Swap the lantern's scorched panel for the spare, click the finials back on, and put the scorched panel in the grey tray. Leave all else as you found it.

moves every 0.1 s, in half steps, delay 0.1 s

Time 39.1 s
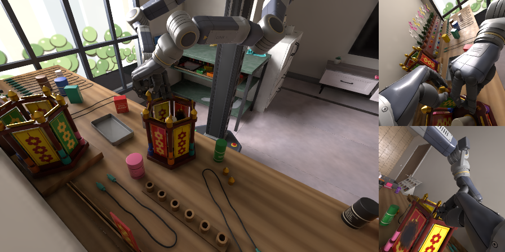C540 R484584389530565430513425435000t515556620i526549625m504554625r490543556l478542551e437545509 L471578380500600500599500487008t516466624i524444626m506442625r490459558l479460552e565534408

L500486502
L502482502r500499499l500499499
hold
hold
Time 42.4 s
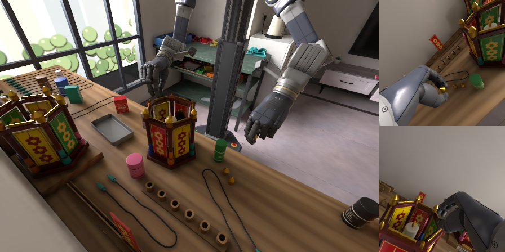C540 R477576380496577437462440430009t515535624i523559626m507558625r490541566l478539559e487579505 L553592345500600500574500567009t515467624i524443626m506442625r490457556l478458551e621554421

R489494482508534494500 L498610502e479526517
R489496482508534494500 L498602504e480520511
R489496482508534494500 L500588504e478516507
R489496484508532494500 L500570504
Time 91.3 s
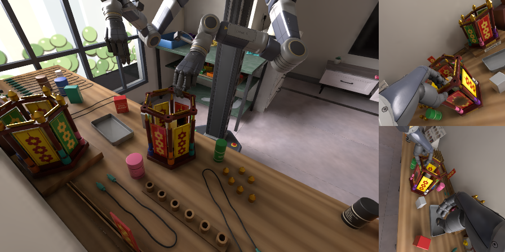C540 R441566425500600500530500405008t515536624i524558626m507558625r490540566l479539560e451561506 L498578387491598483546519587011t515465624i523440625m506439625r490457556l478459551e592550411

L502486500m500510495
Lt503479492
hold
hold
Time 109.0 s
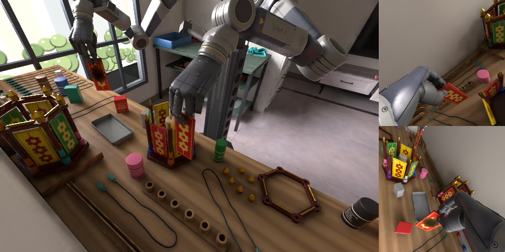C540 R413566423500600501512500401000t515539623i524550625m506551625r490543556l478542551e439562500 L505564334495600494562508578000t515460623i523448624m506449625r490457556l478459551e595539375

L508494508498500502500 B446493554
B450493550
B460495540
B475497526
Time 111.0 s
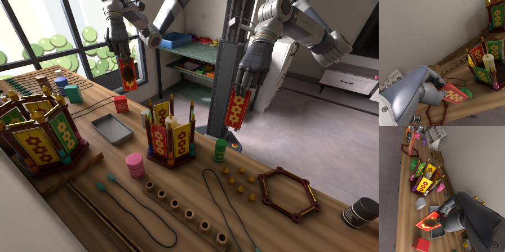C540 R442565424500600500530500405000t515539623i524550625m506551625r490543556l478542551e453562504 L542566371494599491546511588000t515460623i523448624m506449625r490457556l478458551e630544415

L442518584491502512500e474536511
L437516579489504518500e469542517
L431518573485506521500e467548523
L427520565483506523500e465550527
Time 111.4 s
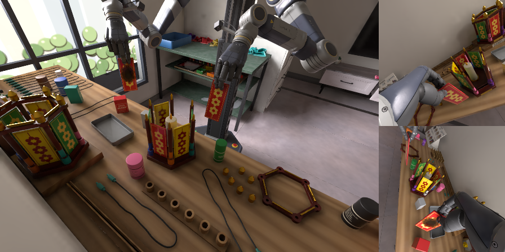C540 R442565424500600500530500405000t515539623i524550625m506551625r490543556l478542551e453561504 L528570388483597484546522586000t515460623i523448624m506449625r490457556l478458551e624552418

L425524559483506525500e466550535
L430532549483506523500e470546539
L451546522487504515500e485532531
L474556491e497516520
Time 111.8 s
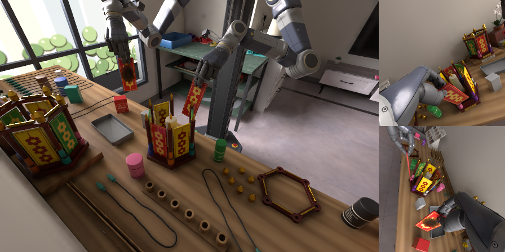C540 R442565424500600500530500405000t515539623i524550625m506551625r490543556l478542551e453562504 L512576399467590474545540580000t515460623i523448624m506449625r490457556l478458551e617563426

L487546473e500504506
L491530474e496500498
L495512484e496500498
L500502496e498500498
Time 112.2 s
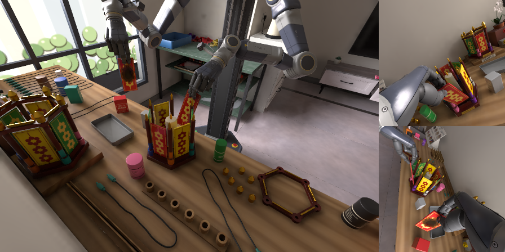C540 R442566424500600500530500405000t515539623i524550625m506551625r490543556l478542551e453562504 L509585394466590472544541580000t515460623i523448624m506449625r490457556l478458551e616565428

Rt509550462i490467477m497473481 Le500500498
hold
hold
hold
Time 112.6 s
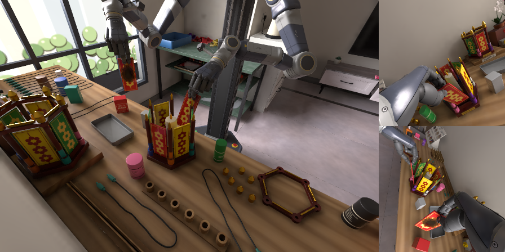C540 R442565424500600500530500405000t515539623i523550625m506551625r490543556l478542551e453562504 L509585394465590472544541580000t515460623i523448624m506449625r490457556l478458551e616565428

hold
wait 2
L502510498498500502500
L502518498
L502518500
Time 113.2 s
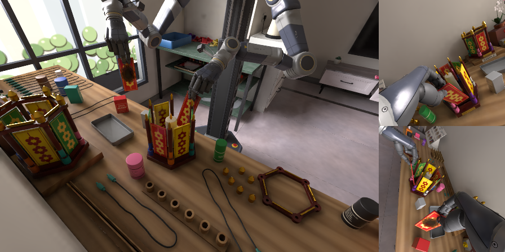C540 R442565424500600500530500405000t515539623i523550625m506551625r490543556l478542551e453562504 L509587394465589472544542579000t515460623i523448624m506449625r490457556l478458551e617565428

L504512502
L504506504
L504504504502500500500
L502502498504500498500t508450461i494526484m497529477
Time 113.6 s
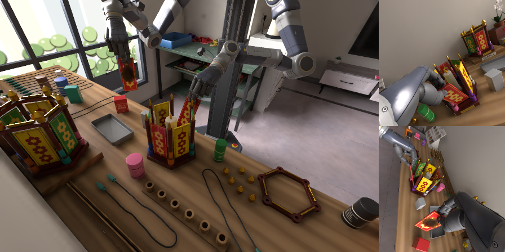C540 R442565424500600500530500405000t515539623i523550625m506551625r490543556l478542551e453562504 L509589394465589472544542579000t515460623i523448624m506449625r490457556l478458551e617566430

L500500492504500498500
L496498492506500496500
L496498492506500494500
L494498494504500494500
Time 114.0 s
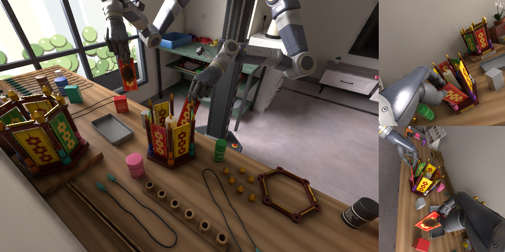C540 R442565424500600500530500405000t515539623i523550625m506551625r490543556l478542551e453562504 L508589392467591476545538581000t515460623i523448624m506449625r490457556l478458551e616565428

L494498494504498494500
hold
hold
hold
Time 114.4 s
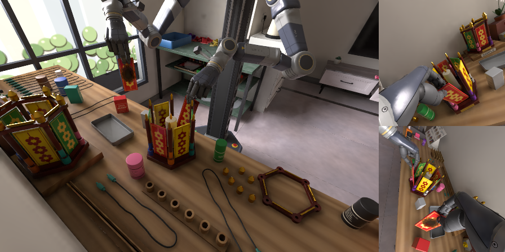C540 R442566424500600500530500405000t515539623i523550625m506551625r490543556l478542551e453562504 L507589391470593478545534582000t515460623i523448624m506449625r490457556l478458551e613564425

L494500498500500494500
L486500495502500490500
L484500497505498488500
L484500495503498486500
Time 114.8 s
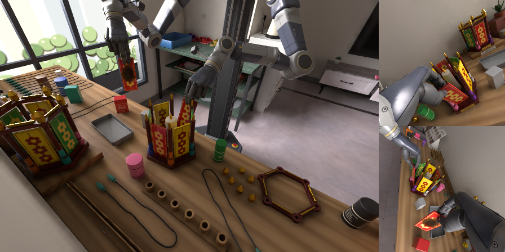C540 R442565424500600500530500405000t515539623i523550625m506551625r490543556l478542551e453562504 L505590391475594479547531583000t515460623i523448624m506449625r490457556l478458551e610563423

L484502495503498486500
L484502495505498488500
L484502495505500488500
L486504493504500490500
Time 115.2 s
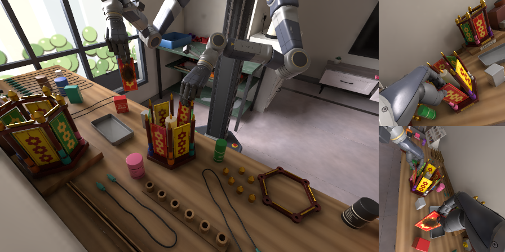C540 R442565424500600500530500405000t515539623i523550625m506551625r490543556l478542551e453562504 L502590390484597481548524584000t515460623i523448624m506449625r490457556l478458551e602560418

L486506489506500490500e471480479
L488506489508500490500e473478481
L490504490508500492500e475482485
L490504492508500492500
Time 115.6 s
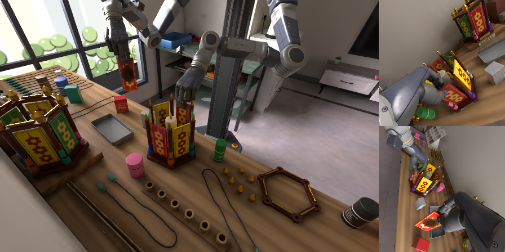C540 R442565424500600500530500405000t515539623i523550625m506551625r490543556l478542551e453562504 L499592388492599486550516585000t515460623i523448624m506449625r490457556l478458551e596556414

hold
hold
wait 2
L502500500t502470485i497514493m498517490
Rt509550463m497473480 Lt499500500i500501500m500501500
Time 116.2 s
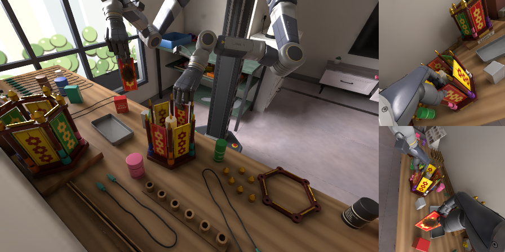C540 R442565424500600500530500405000t515539623i523550625m506551625r490543556l478542551e453562504 L498592387495599489550512586000t515460623i523448624m506449625r490457556l478458551e593554412

Lt500501500i500499500m500499500
Lt500502500i500497500m500497500
Lt500502499i500496499m500497499
Lt500506500i500492500m500490500r500501502l500501501
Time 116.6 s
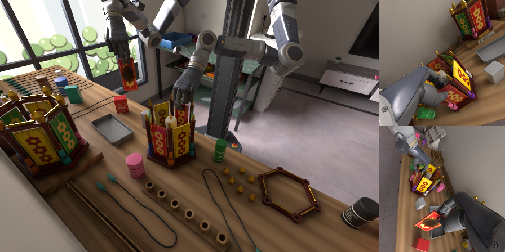C540 R442565424500600500530500405000t515539623i523550625m506551625r490543556l478542551e453562504 L498592387495599489550512586002t515463624i523446625m506447625r490457556l478458551e593554412

Lt500515501i500484501m500483500r500500504l501503503
Lt500516501i500483501m500482500r500501504l501502507
Lm500488500r500503504l501502507
Lr500503504
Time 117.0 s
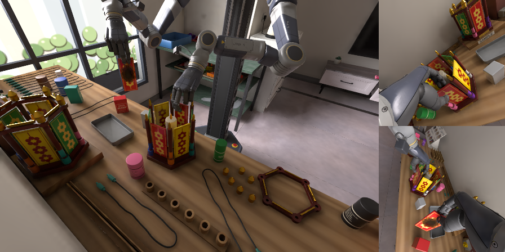C540 R442565424500600500530500405000t515539623i523550625m506551625r490543556l478542551e453562504 L498592387495599489550512586031t515476624i523430625m507430625r490457559l479460554e593554412

Lr500501504l500500505
Lr500499503l500500505
L504486500r500500502l500499505
L504460500r500500502
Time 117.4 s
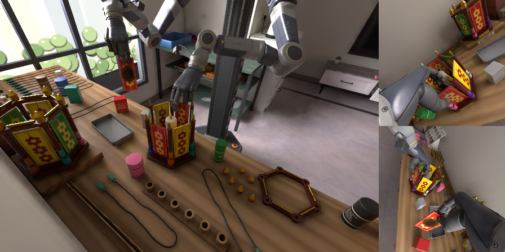C540 R442565424500600500530500405000t515539623i523550625m506551625r490543556l478542551e453562504 L498592387495599489550512586041t515482624i523425625m507425625r490460565l479461560e592554412

L520450493l501500500
L551462480502502500500l501501498e542488492
L580484465504502500500l500501497e572498503
L594506458504502500500l500500498e585508518
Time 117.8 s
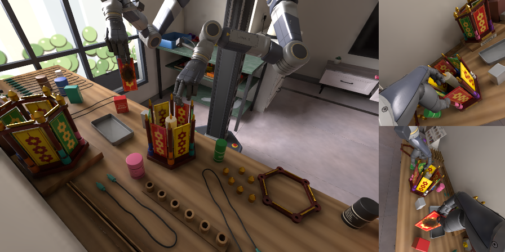C540 R441566424500600500530500405000t515539623i523550625m506551625r490543556l478542551e453562504 L502584385495599489550512586042t515482624i523425625m507425625r490460566l479461562e596552410

L602518456504502498500e589510528
L602522456e587506534
L602522456502502498500e583504536
L602520456502502498500e574500537
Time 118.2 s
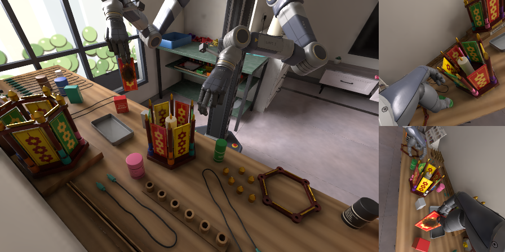C540 R442565424500600500530500405000t515539623i523550625m506551625r490543556l478542551e453561504 L523587375496600492552509585042t515482624i523425625m507425625r490460566l479461560e616554416

L602520456504502498500e568494537
L600520454504502498500e563488535
L602522454502502498500e557486530
L602520456502502498500e551484528
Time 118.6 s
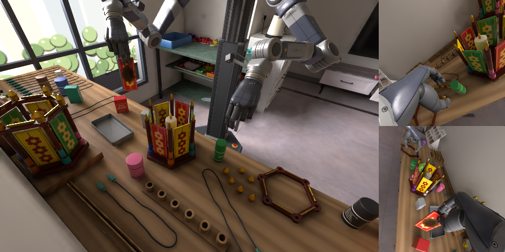C540 R442565424500600500530500405000t515539623i523550625m506551625r490543556l478542551e453561504 L545592365497600495553506584042t515482624i523425625m507425625r490460566l479461560e632553424

L600520456504502498500e543480524
L600520456504502498500e535478520
L600520456502502498500e531480515
L600520456502504498500e526482511
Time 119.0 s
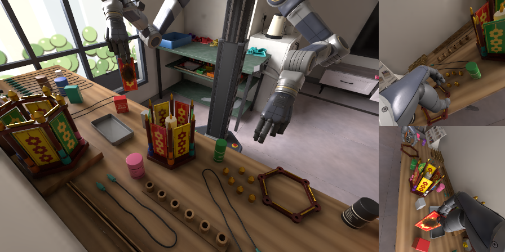C540 R442565424500600500530500405000t515539623i523550625m506551625r490543556l478542551e453561504 L567597355498600497555503584042t515482624i523425625m507425625r490460566l479461560e642549430

Rm497473479 L598526456e516486507
L596534458502502498500e508492502
Rt508549464 L580552465502502498500e494504498
L557576474e480520495
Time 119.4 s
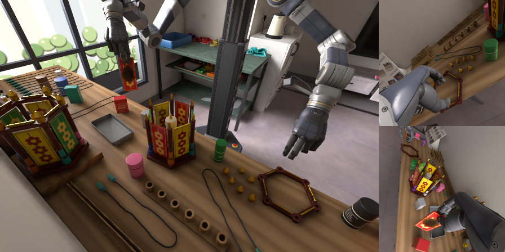C540 R442565424500600500530500405000t515539623i523550625m506551625r490543556l478542551e453562504 L589603345499600499556501583042t515482624i523425625m507425625r490460566l479461560e646546432

L531584487e474528495
L512572499
L502546502
L498518504
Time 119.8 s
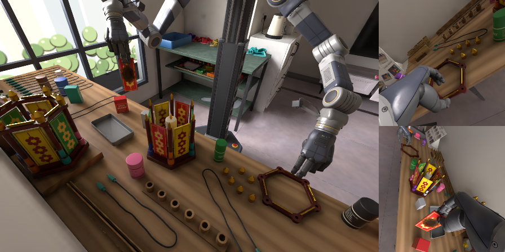C540 R442566424500600500530500405000t515539623i523550625m506551625r490543556l478542551e453562504 L597619341499600500557501582042t515482624i523425625m507425625r490460566l479461560e642551432

hold
hold
hold
hold
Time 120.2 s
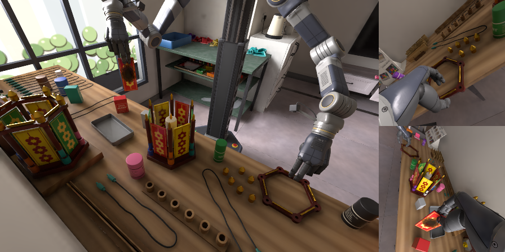C540 R442565424500600500530500405000t515539623i523550625m506551625r490543556l478542551e453562504 L597622341499600500557501582042t515482624i523425625m507425625r490460566l479461560e641552432

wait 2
L498496502
hold
L500498502
hold
L502504502t500496500i500504500m500504500
L506526504500504500500t500488500i500512500m500511500
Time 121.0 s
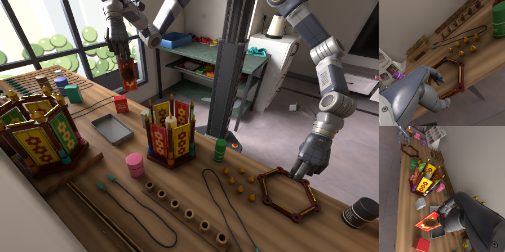C540 R442565424500600500530500405000t515539623i523550625m506551625r490543556l478542551e453562504 L596622341500600499557501582042t515482624i523425625m507425625r490460566l479461560e641552432

L508548504500506500500m500512500
L506544502t500489500i500508500m500511500
L502526502500502500500t500497500i500505500m500505500
Lt500497500m500503500
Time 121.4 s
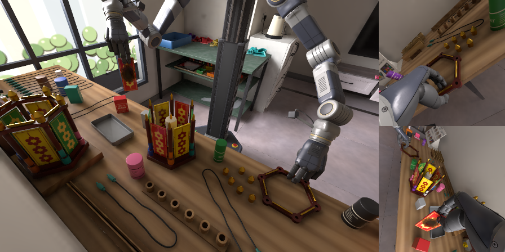C540 R442565424500600500530500405000t515539623i523550625m506551625r490543556l478542551e453562504 L598630341500600500559500581018t515470624i523437625m507437625r490460566l479461560e637555431

Lt501492498i500504499m499504499r500500499l500500499
Lt503472488i498513495m499513494r500500497l500500498
L502506504502500498500t506459476i497521490m499520488l501500497
Lt505464481i497518492m499518490r500500497
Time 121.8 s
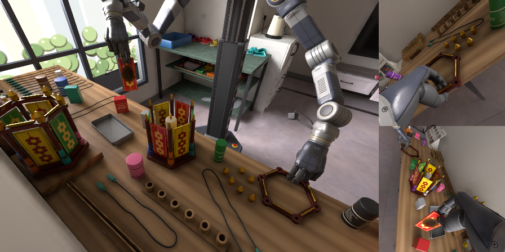C540 R442565424500600500530500405000t515539623i523550625m506551625r490543556l478542551e453562504 L597630341499600499559501580011t515466624i523440625m506440625r490460565l479461559e637555431

Lt504466483i497519492m501518491r500500497l501499497
Lt504467484i497518493r500500497
Lt502471487i497515494m498515493r500500497l500500498
Lt502477490i497511496m495512495r500500497l500500498
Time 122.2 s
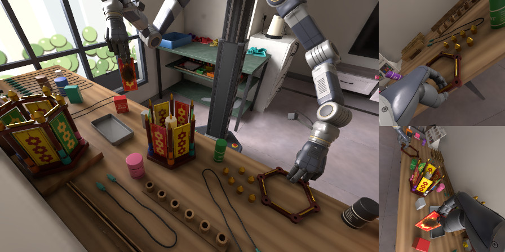C540 R442565424500600500530500405000t515539623i523550625m506551625r490543556l478542551e453562504 L598630340500600499559501580010t516466624i525442624m511441624r490460561l479460556e637555431

L502506506500500500500t501484494i497507498m495508497l500500498
L504506506492500506500t502488497i499505499m498506498r500499497l500499498
L504506506486500511500t502490497i499504499l500499498
L506506506481500513500t503489497
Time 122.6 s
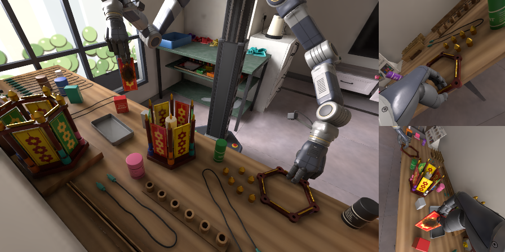C540 R442565424500600500530500405000t515539623i523550625m506551625r490543556l478542551e453562504 L597630341498600497560504580011t514467624i523441625m506441625r490460558l479460553e637557433

L504504506481500513500t502489497r499499499l500499499
L504496506488500509500t502485495i499507497m499508496e499514524
L502486504t503479492i498510496m499511495r500498499
L500476502t503478492i498511496m499512495
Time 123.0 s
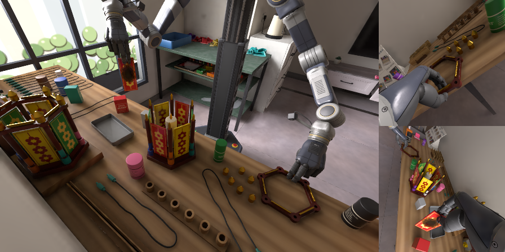C540 R442565424500600500530500405000t515539623i523550625m506551625r490543556l478542551e453562504 L598630341489598485559519579011t515467624i524440625m507440625r490458556l478459551e636562440

L500466502t504475490i498513496m499514494
L500456502502500498500t504473489i498514495m499514493
L500452502506500496500t503475490i498513495m499513493
L500468502t502479492i498510496m499511495
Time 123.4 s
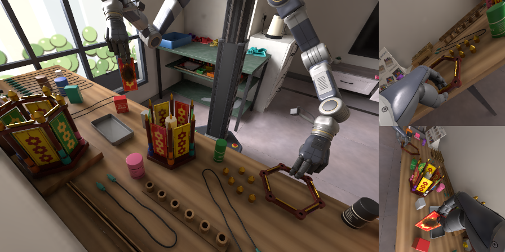C540 R442565424500600500530500405000t515539623i523550625m506551625r490543556l478542551e453562504 L598624341489598485559518579010t515466624i524441625m506441625r490457556l478459551e639560441

Lt502484495i498508497m499508496r499500500
Lt502488496i499506498m499506497
Lt501490497i499505498
L500492502t501492498m500505498
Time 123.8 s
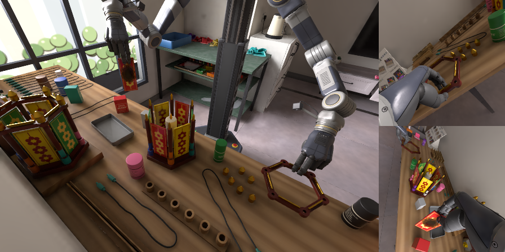C540 R442565424500600500530500405000t515539623i523550625m506551625r490543556l478542551e453562504 L598620341490599488559516579011t515467624i523440625m506441625r490457556l478459551e641558440

L500470502t501489497i499506498m500506497
L500442502t502482494i499509497m500509496e522476497
L500414502t502480493i499510496m500510495e532464495
L498396504t502480493i499511496m500511495e534458493
